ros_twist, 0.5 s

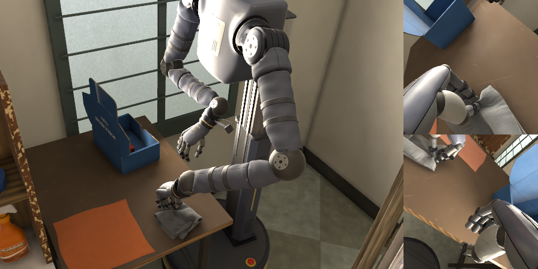R 178 27 59, 2 -3 -100, 99 11 2, 26, tips 15 26 125, 21 67 126, 4 67 125, -12 68 122, -27 70 109. L 330 206 21, 3 4 -100, -21 98 4, 0, tips 15 -34 123, 19 -48 125, 3 -45 125, -12 -47 121, -28 -49 110. Base. Camera 712 1092 1086, -37 -70 -61, -90 42 7

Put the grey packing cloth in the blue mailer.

right_twist: {linear: {x: 0.000, y: 0.000, z: 0.000}, angular: {x: 0.00, y: 0.00, z: 0.00}}
right_gripper: {position: 0.026}
right_thumb: {thumb_x: 0.000, thumb_y: 0.000, thumb_z: 0.000}
right_index: {index_x: 0.000, index_y: 0.000, index_z: 0.000}
right_middle: {middle_x: 0.000, middle_y: 0.000, middle_z: 0.000}
right_ring: {ring_x: 0.000, ring_y: 0.000, ring_z: 0.000}
right_little: {little_x: 0.000, little_y: 0.000, little_z: 0.000}
left_twist: {linear: {x: -0.001, y: 0.001, z: 0.048}, angular: {x: 0.00, y: 0.00, z: 0.00}}
left_gripper: {position: 0.000}
left_thumb: {thumb_x: 0.000, thumb_y: -0.002, thumb_z: -0.001}
left_index: {index_x: 0.000, index_y: 0.000, index_z: 0.000}
left_middle: {middle_x: 0.000, middle_y: 0.000, middle_z: 0.000}
left_ring: {ring_x: 0.000, ring_y: 0.000, ring_z: 0.000}
left_little: {little_x: 0.000, little_y: 0.000, little_z: 0.000}
cmd_vel: {linear: {x: 0.000, y: 0.000}, angular: {z: 0.000}}
